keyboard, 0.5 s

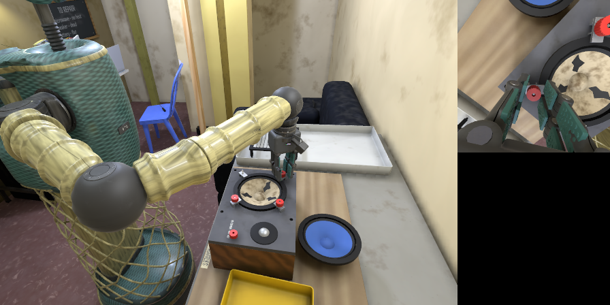R 129 516 645, -1 100 0, -96 -1 -26, 26. Base. Camera 1551, -5 56 83, 100 8 0

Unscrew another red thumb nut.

> x26
